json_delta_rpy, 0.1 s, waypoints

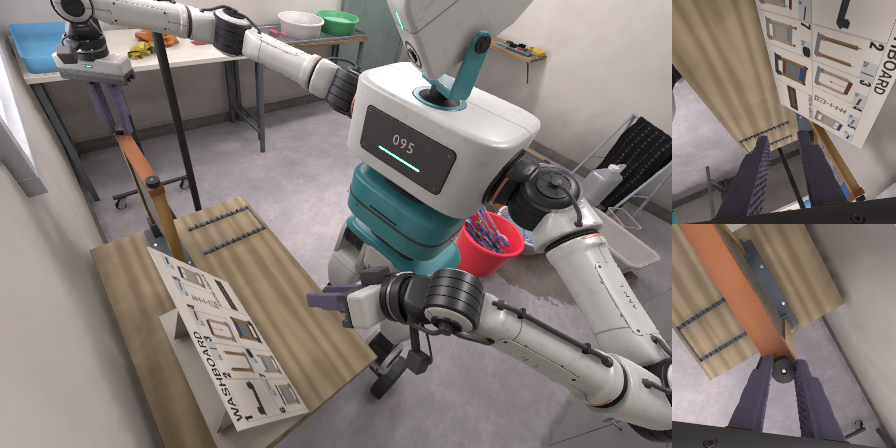R 479 -574 380, 0 0 -100, 72 -70 0, 25. L 384 65 328, 11 -69 -72, 96 -12 26, 32. Base. Camera 632 261 832, -55 -44 -71, -71 69 13

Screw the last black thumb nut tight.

{"right": {"position": {"x": -0.5, "y": 0.5, "z": 1.4}, "rotation": {"roll": 0.0, "pitch": -0.1, "yaw": -26.5}, "grip": 0.28}, "left": {"position": {"x": -0.3, "y": 0.5, "z": 0.2}}, "base": {"forward": -0.5, "left": 0.0, "turn_left": 0.0}}
